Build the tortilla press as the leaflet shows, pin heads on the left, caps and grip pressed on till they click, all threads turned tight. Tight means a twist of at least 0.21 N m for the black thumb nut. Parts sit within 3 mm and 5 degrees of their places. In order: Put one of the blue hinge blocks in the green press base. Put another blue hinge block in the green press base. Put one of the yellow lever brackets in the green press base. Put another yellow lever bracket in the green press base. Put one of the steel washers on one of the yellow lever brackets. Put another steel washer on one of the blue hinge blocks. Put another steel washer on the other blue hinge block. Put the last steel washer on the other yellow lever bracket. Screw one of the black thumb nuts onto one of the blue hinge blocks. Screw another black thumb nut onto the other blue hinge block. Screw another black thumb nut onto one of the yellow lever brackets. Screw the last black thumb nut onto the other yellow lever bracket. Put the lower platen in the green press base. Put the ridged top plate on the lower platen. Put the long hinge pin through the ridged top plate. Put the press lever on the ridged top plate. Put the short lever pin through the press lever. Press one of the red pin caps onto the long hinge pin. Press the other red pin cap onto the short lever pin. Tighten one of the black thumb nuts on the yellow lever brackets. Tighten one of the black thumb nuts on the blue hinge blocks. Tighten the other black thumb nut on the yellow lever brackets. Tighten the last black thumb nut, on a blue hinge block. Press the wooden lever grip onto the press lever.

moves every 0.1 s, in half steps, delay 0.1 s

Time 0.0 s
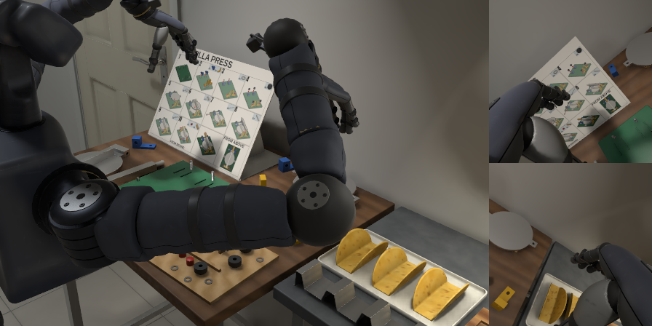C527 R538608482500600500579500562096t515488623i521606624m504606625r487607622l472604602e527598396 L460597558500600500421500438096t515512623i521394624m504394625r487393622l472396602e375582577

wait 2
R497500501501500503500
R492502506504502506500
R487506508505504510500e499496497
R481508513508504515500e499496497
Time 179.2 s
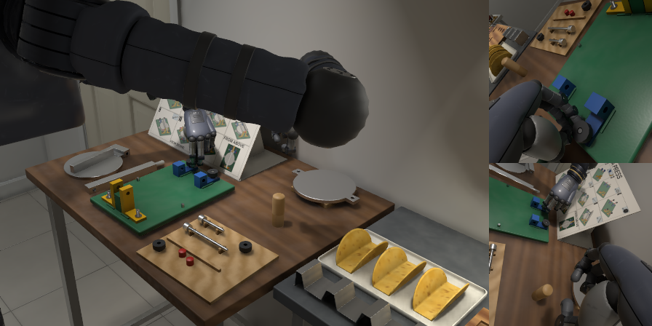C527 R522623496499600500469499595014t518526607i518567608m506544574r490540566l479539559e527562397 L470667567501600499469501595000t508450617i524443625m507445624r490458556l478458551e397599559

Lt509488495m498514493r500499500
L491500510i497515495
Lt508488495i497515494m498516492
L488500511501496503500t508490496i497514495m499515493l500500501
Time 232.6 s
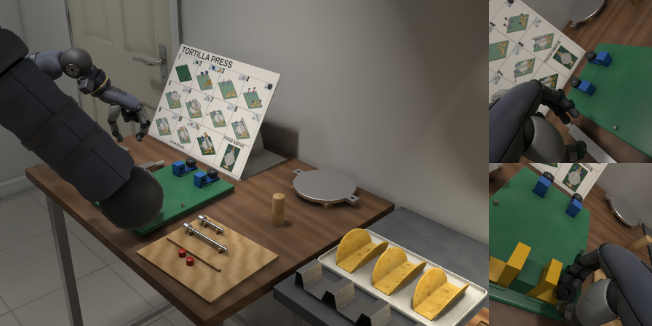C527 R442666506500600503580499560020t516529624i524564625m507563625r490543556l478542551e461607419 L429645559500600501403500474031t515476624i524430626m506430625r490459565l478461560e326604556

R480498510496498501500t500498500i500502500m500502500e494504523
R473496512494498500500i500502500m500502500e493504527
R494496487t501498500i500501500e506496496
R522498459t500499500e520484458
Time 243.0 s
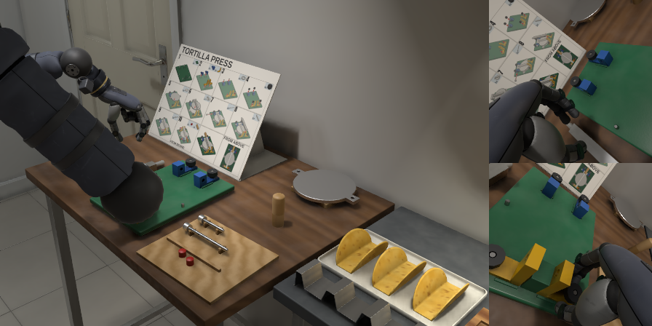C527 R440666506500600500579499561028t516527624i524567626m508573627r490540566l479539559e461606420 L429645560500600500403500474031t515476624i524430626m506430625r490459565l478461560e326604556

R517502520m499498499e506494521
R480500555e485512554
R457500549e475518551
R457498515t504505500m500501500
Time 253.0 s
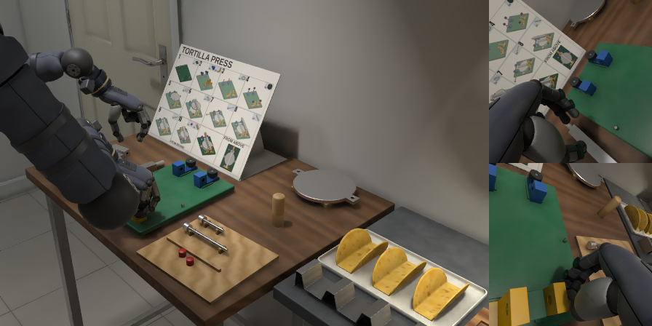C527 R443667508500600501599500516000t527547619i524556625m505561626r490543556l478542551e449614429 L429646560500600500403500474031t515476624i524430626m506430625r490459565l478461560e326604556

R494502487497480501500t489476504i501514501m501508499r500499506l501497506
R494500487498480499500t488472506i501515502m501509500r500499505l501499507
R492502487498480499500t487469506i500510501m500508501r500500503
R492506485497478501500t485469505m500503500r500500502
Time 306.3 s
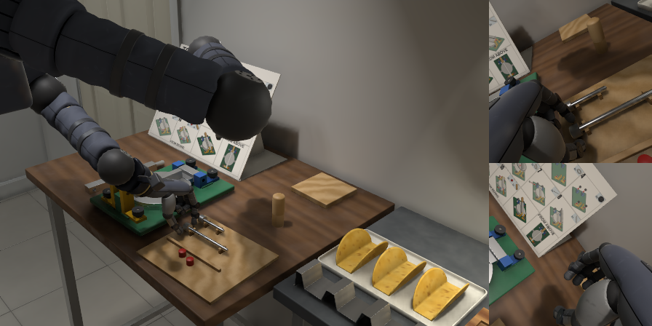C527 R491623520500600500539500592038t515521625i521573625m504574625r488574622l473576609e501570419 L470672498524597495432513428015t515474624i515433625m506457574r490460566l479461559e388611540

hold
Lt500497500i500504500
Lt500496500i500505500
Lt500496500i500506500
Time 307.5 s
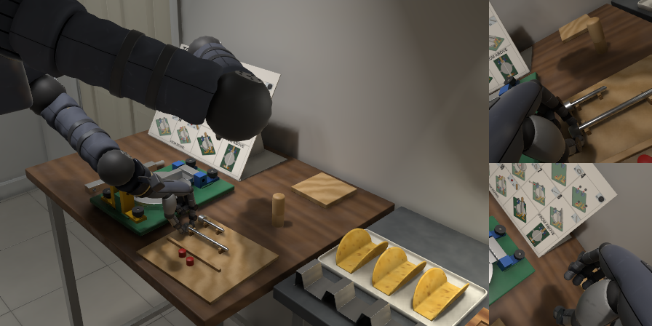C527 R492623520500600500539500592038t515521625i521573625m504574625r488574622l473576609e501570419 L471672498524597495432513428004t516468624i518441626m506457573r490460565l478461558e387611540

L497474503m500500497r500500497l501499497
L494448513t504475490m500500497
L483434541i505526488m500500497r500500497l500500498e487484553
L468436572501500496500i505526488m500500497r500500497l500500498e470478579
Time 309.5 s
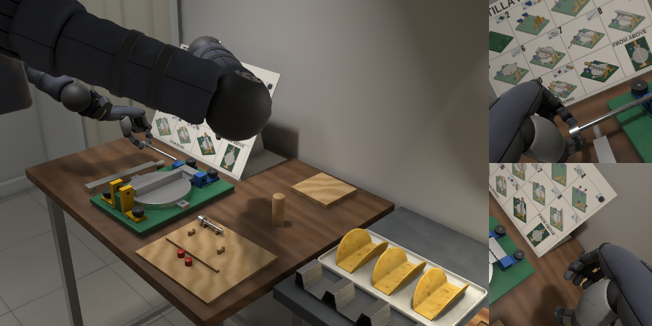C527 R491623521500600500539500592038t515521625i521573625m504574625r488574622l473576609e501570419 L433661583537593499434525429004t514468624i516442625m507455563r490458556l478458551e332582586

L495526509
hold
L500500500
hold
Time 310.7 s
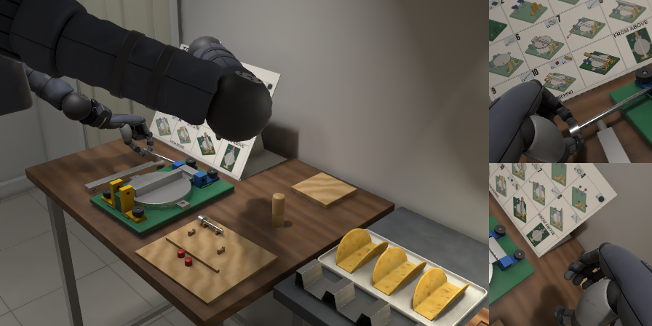C527 R491623520500600500539500592038t515521625i521573625m504574625r488574622l473576609e501571419 L433667585540592495432526432004t516467624i516441626m507455563r490457556l478458551e332585584

L509500490
L513498487
R501500498 L514496483
L501498498500500500500
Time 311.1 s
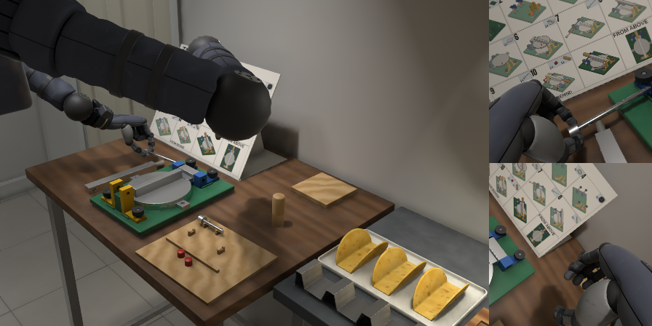C527 R491623521500600500539500592038t515521625i521573625m504574625r488574622l473576609e501571419 L434667585540592495432526431004t515467624i516441626m507455563r490457556l478458551e333586584

L499498497498502499500
hold
hold
L503500497
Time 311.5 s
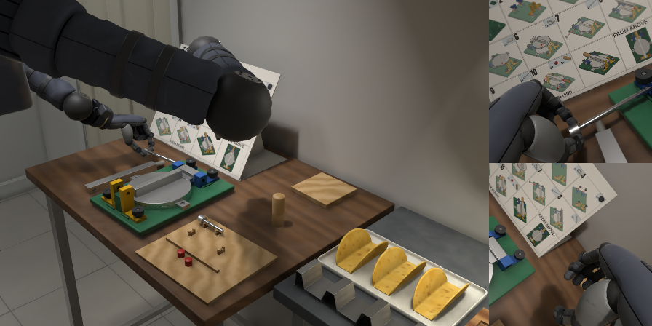C527 R491623520500600500539500592038t515521625i521573625m504574625r488574622l473576609e501571419 L434667585539592495432525431004t516467624i516441626m507455563r490457556l478458551e332586584

hold
hold
L499498497501502498500t504475490i505527488
L496498501
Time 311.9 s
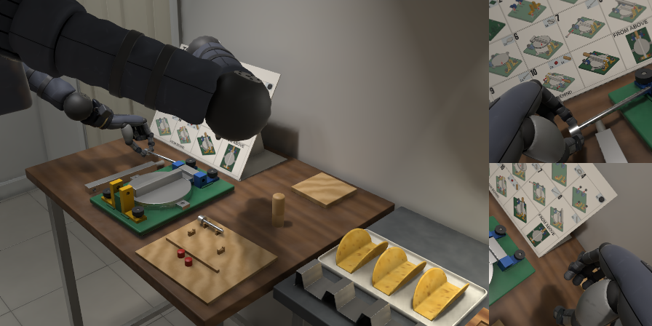C527 R491623521500600500539500592038t515521625i521573625m504574625r488574622l473576609e501571419 L434667585540592495432525431004t516467624i516441626m507455563r490457556l478458551e332586584

R500500500 L495498503
L492498506
hold
hold
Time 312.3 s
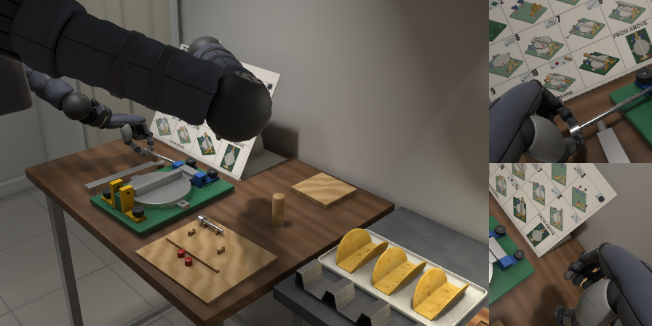C527 R491623520500600500539500592038t515521625i521573625m504574625r488574622l473576609e501571419 L433667586540591494431526432004t517467624i516441626m507455563r490457556l478458551e331585584

hold
L500500500
L500500500501504503500
L502502501503512503500
L505502497
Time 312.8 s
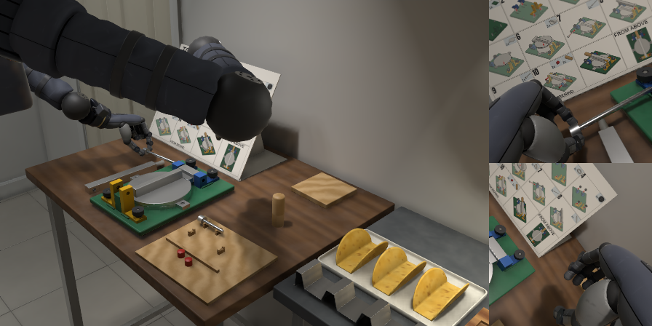C527 R491623520500600500539500592038t515521625i521573625m504574625r488574622l473576609e501571419 L433667586540592494430526433004t517467624i516441626m507455563r490457556l478458551e331585584

L506500494500506500500
L509498492500502500500
L509500492
L509500490
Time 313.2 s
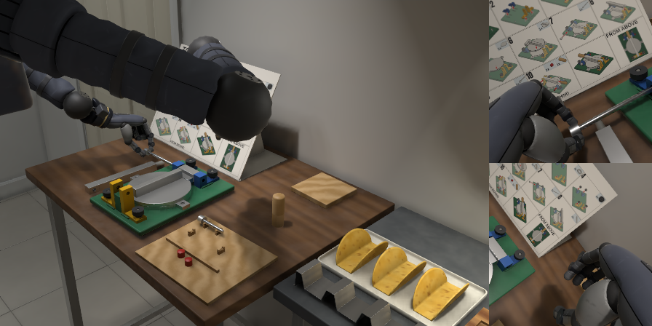C527 R491623521500600500539500592038t515521625i521573625m504574625r488574622l473576609e501571419 L434667585538592493427526437004t517467624i516441626m507455563r490457556l478458551e332585584

L508500490
L508498490
L507500492
L509498492
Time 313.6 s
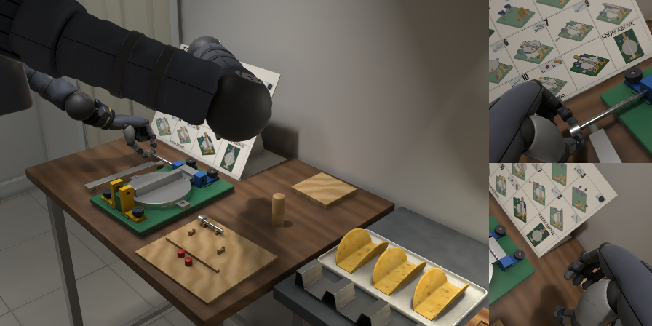C527 R491623521500600500539500592038t515521625i521573625m504574625r488574622l473576609e501571419 L436668583538592493427526437004t517467624i516441626m507455563r490457556l478458551e333586584

L509498492
L509500492
L509500492
L509500492
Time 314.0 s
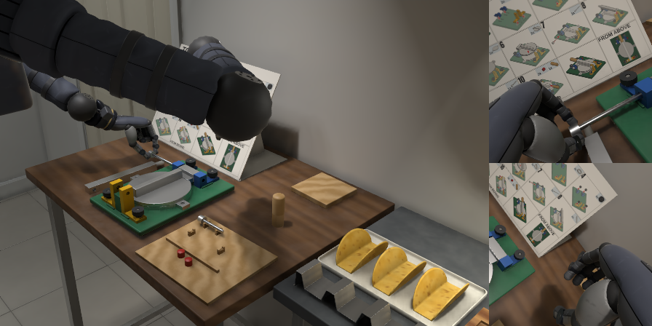C527 R491623521500600500539500592038t515521625i521573625m504574625r488574622l473576609e501571419 L438667582538592493427526437004t517467624i516441626m507455563r490457556l478458551e335587584

L508498490
L507500492e511498504
L504500495e510496503
Le504498501
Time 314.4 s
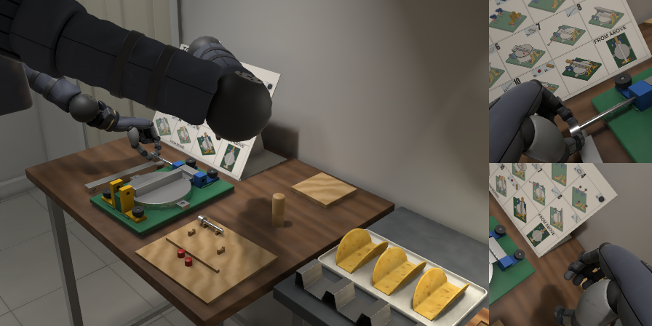C527 R491623521500600500539500592038t515521625i521573625m504574625r488574622l473576609e501571419 L439668580538592493427526437004t517467624i516441626m507455563r490457556l478458551e337587584

hold
hold
L500498500
hold
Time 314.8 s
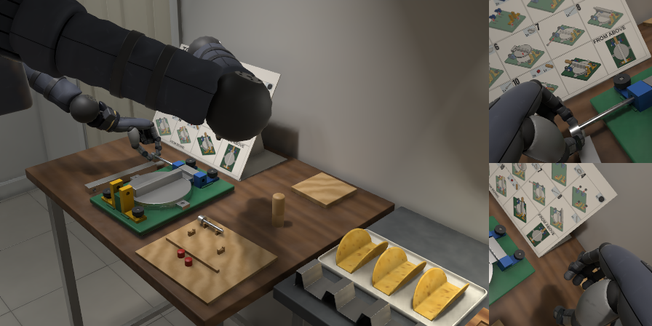C527 R491623521500600500539500592038t515521625i521573625m504574625r488574622l473576609e501571419 L440668580538592493427526437004t517467624i516441626m507455563r490457556l478458551e337587584

L500498500
hold
L500498500
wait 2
Lt502475490
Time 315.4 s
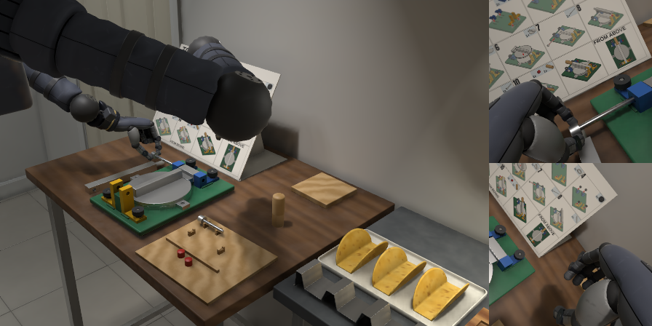C527 R491623521500600500539500592038t515521625i521573625m504574625r488574622l473576609e501571419 L440667580538592493427526437004t517467624i516441626m507455563r490457556l478458551e337587584

L503500497
L509500490
L516500484
L522498478
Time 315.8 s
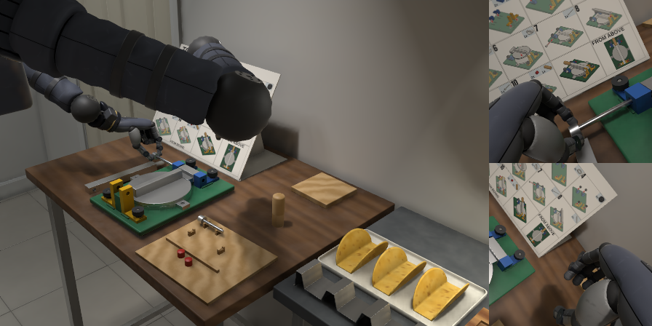C527 R491623521500600500539500592038t515521625i521573625m504574625r488574622l473576609e501571419 L441667578538592493427526437004t516467624i516441626m507455563r490457556l478458551e338587584

L525498475
L528500473
L525500475
L525500475
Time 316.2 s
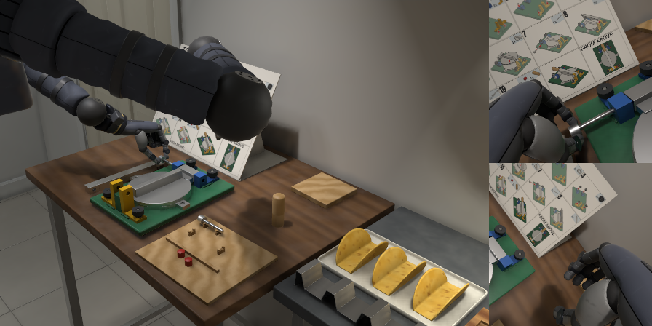C527 R491623521500600500539500592038t515521625i521573625m504574625r488574622l473576609e501571419 L446667573538592493427526437004t516467624i516441626m507455563r490457556l478458551e342590583

L525500476
L525500475e528508497
L525500476
L521498480
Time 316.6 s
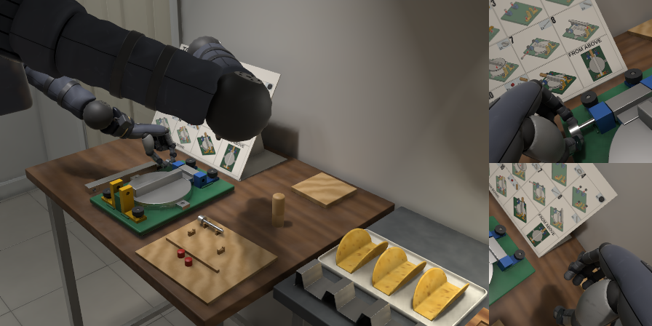C527 R491623521500600500539500592038t515521625i521573625m504574625r488574622l473576609e501571419 L452667568539592493427526437004t516467624i516441626m507455563r490457556l478458551e348592581

L516498482
L513500487
L507500492
hold
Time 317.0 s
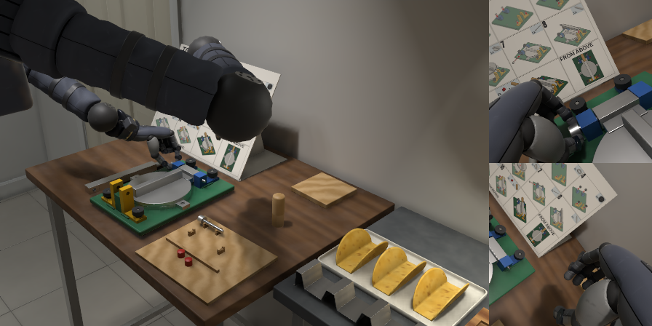C527 R491623521500600500539500592038t515521625i521573625m504574625r488574622l473576609e501571419 L455667565538592494427526437004t516467624i516441626m507455563r490457556l478458551e352594580

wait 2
Rt500503500i500499500r500497500l500497500 Lt502487496i502515495
Rt500510498i500495499m500498499 L500498500t500499500i500501500
Rt500503500i500499500m500499500r500497500l500497500 Lt500502500i500499500
Rt500509498i500495499m500497499 Lt500503500i500498500
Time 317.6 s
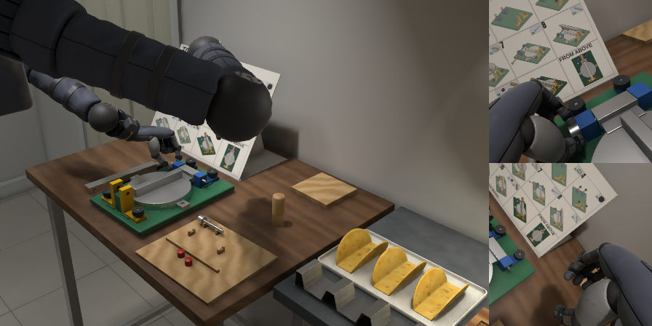C527 R491623521500600500539500592034t515524624i521572625m504573625r488572622l473574609e501571419 L455667564538592493427526437005t516468624i516440626m507455563r490457556l478458551e352594580

Rt500497501i500500501m500498501 Lt500503499i500497499
Rt500503499i500498500m500499500 Lt500506500i499492499m500500502r500501502l500501501
Rt500495501i500501501m500499501 Lt500504500m500503504r500503503l500502504
Lt500502501i499496500m500501507r500502506l500501503
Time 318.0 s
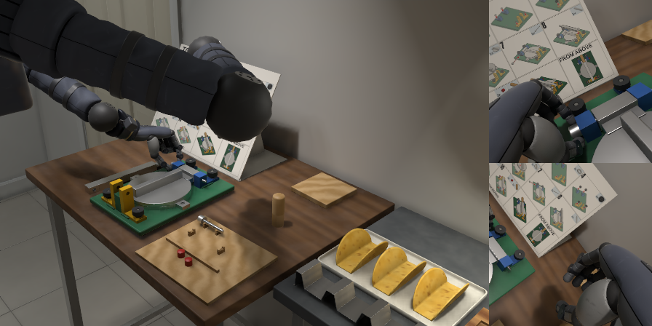C527 R491623521500600500539500592028t515527624i521569625m504571625r488570621l473572609e501571419 L455667564538592493427526437011t515472624i516436625m507455563r490457556l478459551e352594580

Ri500501500 L497492503m500500506r500501504l501501505
R497500501 L491480508m500500506
R482500511 L494464506m500500502r500499504l501501504
R462502521500496500500 L495450503m500500502e493470521
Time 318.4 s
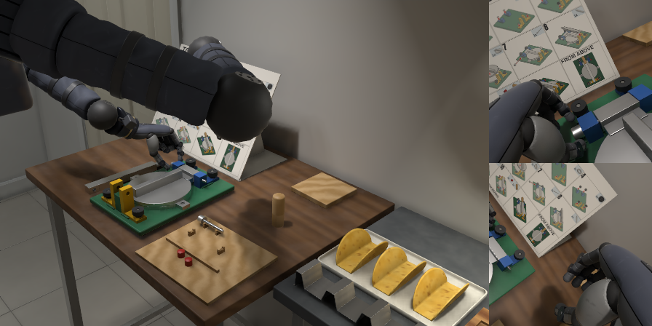C527 R491623521500600500539500592031t515524624i521570625m504570626r488570621l473572609e501571419 L455665565539592493427526437015t515474625i515432625m507457571r490460561l479460557e351593581

R445506533500484500500 L494444504499500502500m499500502r500500502
R434510540500474500500 L493444508r500500502l500500501
R429514542500470500500 L490446511501498504500m500499502r500501501
R428516542500466500500 L487446515501498509500m500499501
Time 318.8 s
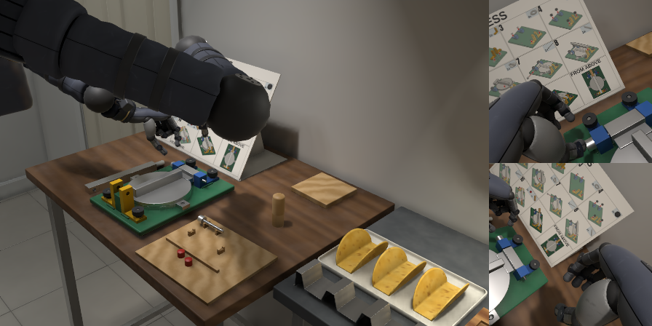C527 R481624527500600500529500596031t515524624i521570625m504570626r488570621l473572609e500574427 L453654566538592493427525437015t515474625i515432625m506457573r490459565l479461559e349586585

R428518542500464500500e495508555 L484448518501498511500
R429520542500466500500 L481450521501496511500
R431520543502464501500 L478454522503496511500e489456520
R432522541502464501500 L475456525503496511500
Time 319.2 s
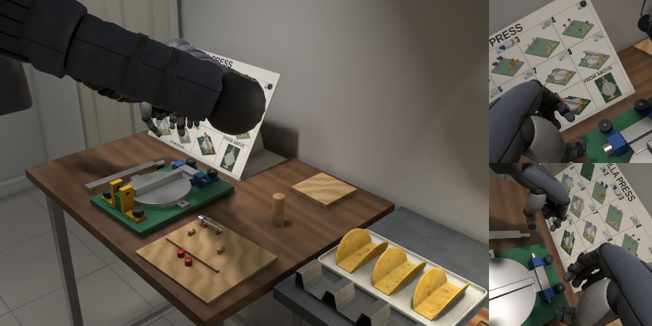C527 R465628536500600500504500600031t515524624i521570625m504570626r488570621l473572609e499577439 L450643570532595495427521435015t515474625i515432625m506456574r490460566l479461559e346578590

R433526539500464500500 L472460527502496513500r500500501
R433528539500464500500 L470462528501494515500
R433530539500462500500 L469464530501494515500
R434534540500462500500 L469468532499494515500
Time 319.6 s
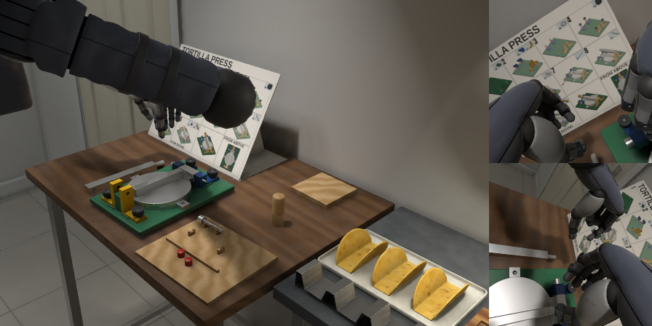C527 R451634545500600500477500597031t515524624i521570625m504570626r488570621l473572609e495579451 L444634576522597497427515433015t515474625i515432625m506456574r490460566l479461559e343570593

R437538538502464501500 L468470534499496515500
R438542536502464501500 L467472536501496515500e483464507
R440546535500464500500 L465474535501494515500e481464506
R443550532500464500500 L465478535501494515500
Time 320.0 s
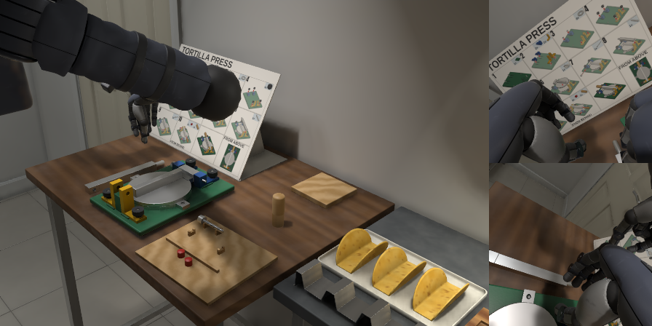C527 R437642553500600500451500587031t515524624i521570625m504570626r488570621l473572609e489582464 L436627583512599499429508430015t515474625i515432625m506456574r490460566l479461559e339562595

R448558529502466501500 L467482536502496513500
R456564526502470501500 L471488531500496513500
R469564519500476500500 L475492524
R477560512500484500500 L482496517501498504500
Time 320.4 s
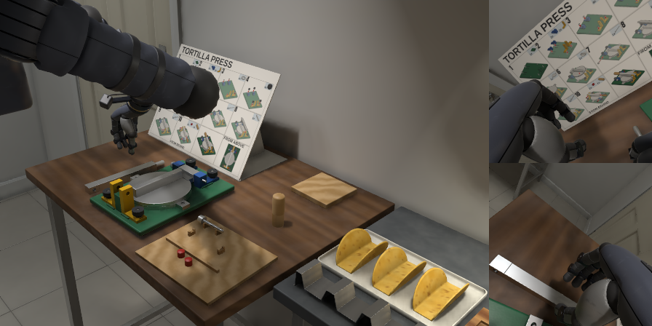C527 R426654560500600500431500572031t515524624i521570625m504570626r488570621l473572609e478586476 L429624591502600500431501428015t515474625i515432625m506456574r490460566l479461559e334557595

R487550506502492501500e470520513
R495536503 L499498502
R500518500
hold
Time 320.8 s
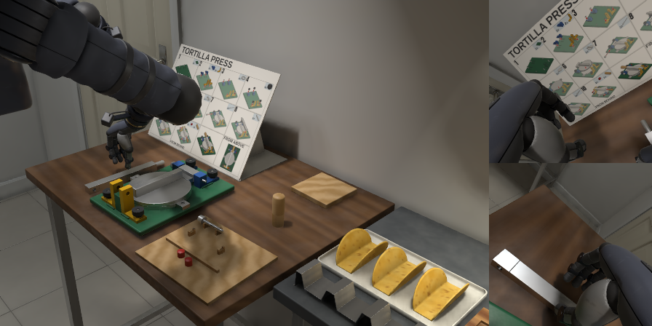C527 R422665562499600500425499567031t515524624i521570625m504570626r488570621l473572609e471591479 L426623593500600500432500427015t515474625i515432625m506456574r490460566l479461559e332557595

R502500501
hold
hold
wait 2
R501514498
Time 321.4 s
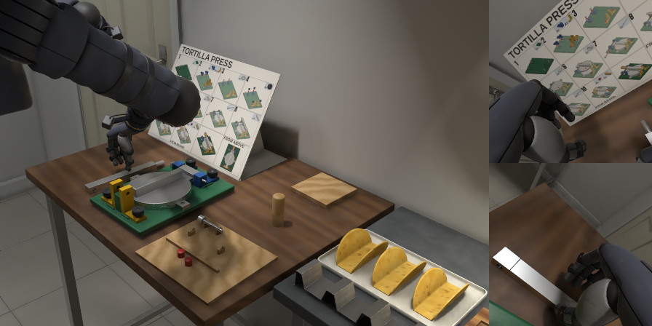C527 R422666562499600500425499567031t515524624i521570625m504570626r488570621l473572609e471591479 L426623593500600500432500427015t515474625i515432625m506456574r490460566l479461559e332557595

R499528497499500497500
R498536499
R497532501
R500520500
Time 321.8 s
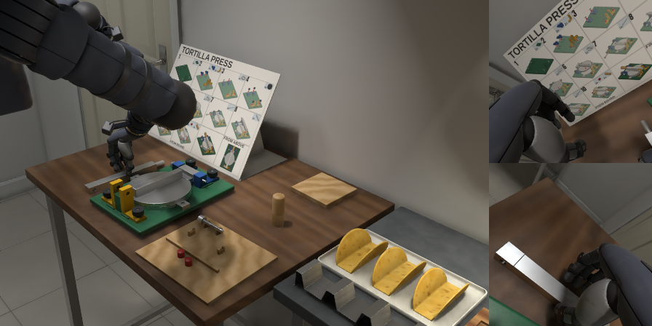C527 R422671562500600500425501567031t515524624i521570625m504570626r488570621l473572609e468593479 L426623593500600500432500427015t515474625i515432625m506456574r490460566l479461559e332557595

hold
hold
hold
hold
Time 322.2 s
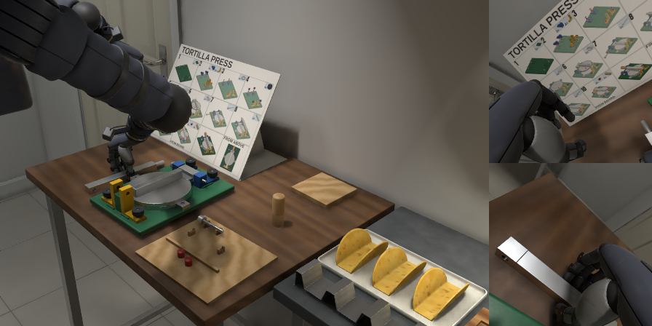C527 R422674562501600500425501567031t515524624i521570625m504570626r488570621l473572609e467595479 L426623593500600500432500427015t515474625i515432625m506456574r490460566l479461559e332557595

hold
R500498500
hold
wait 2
Rt500505500i500495500m500494500r500495500l500495500
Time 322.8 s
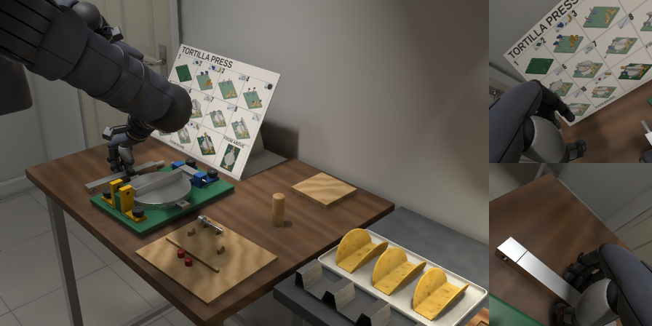C527 R422673562501600500425501567031t515524624i521570625m504570626r488570621l473572609e467595479 L426623593500600500432500427015t515474625i515432625m506456574r490460566l479461559e332557595

hold
Ri500495500m500494500r500495500l500495500
Rt500504500i500495500m500494500r500495500l500495500
Rt500499500i500499500m500494500r500495500l500495500
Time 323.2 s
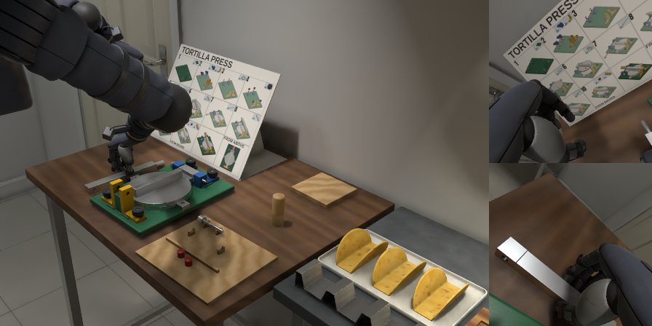C527 R422673562501600500425501567022t515528625i521566626m504564626r488565622l472567609e467595479 L426623593500600500432500427015t515474625i515432625m506456574r490460566l479461559e332557595

Rt500505499i500497499m500498499r500494500l500494500
Rt501515496i499493498m500497498
Rt502525491i499489496m500496497
R500500500t502526490i499488496m500494497r500496499
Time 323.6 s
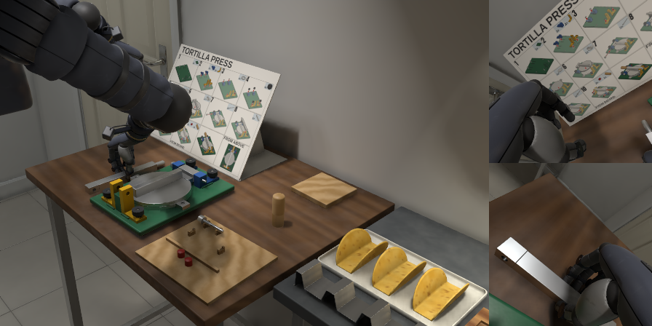C527 R422673562501600500425501567020t516529624i521564625m504563626r488560622l472561609e467595479 L426623593500600500432500427015t515474625i515432625m506456574r490460566l479461559e332557595

Rt502526491i500486496m500492497r500495498l500499500
R498496499
R498494499t501524491
R500490500t501525491
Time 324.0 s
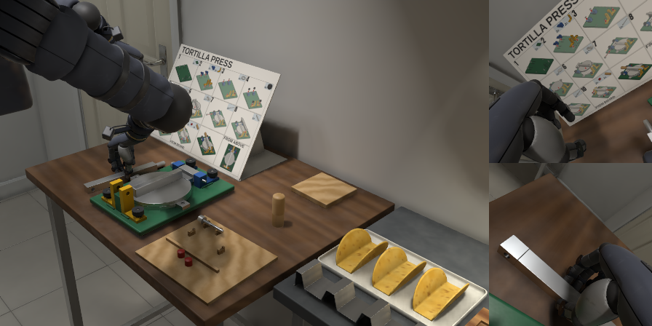C527 R422673562501600500426501567018t516530624i521564626m504562626r487560622l472560609e467595479 L426623593500600500432500427015t515474625i515432625m506456574r490460566l479461559e332557595

R500484500
R511472506500498500500
R529458514
R553448511500494500500
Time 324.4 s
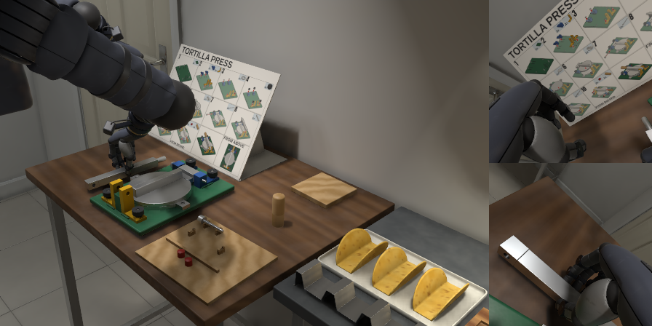C527 R424669563501600500425501566018t516530624i521564626m504562626r487560622l472560609e468593479 L426623593500600500432500427015t515474625i515432625m506456574r490460566l479461559e332557595

R572444498500488500500
R584448481500482500500
R588456463499480502500t500525491i499485495e551472466
R581466444499478502500e552476456
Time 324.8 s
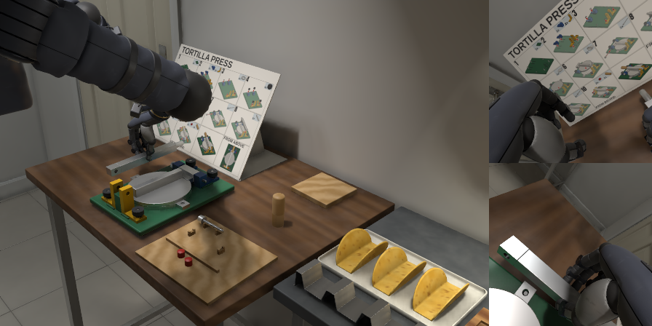C527 R439658561501600500419501558018t516530624i521564626m504562626r487560622l472560609e476588477 L426623593500600500432500427015t515474625i515432625m506456574r490460566l479461559e332557595

R570474428500476500500e550484443
R543486428500480500500e539492443
R512498439500488500500e528498454
R492504460498494499500
